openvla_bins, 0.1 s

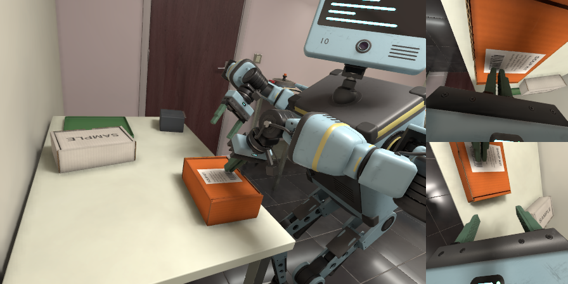R 33 -47 836, -56 81 -16, -62 -54 -56, 80. L 51 74 724, -51 57 65, -85 -19 -50, 6. Base. Camera 1253, 16 -91 -38

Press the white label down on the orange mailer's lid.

128 128 128 128 128 128 185 132 122 121 128 128 128 106 128 128 128
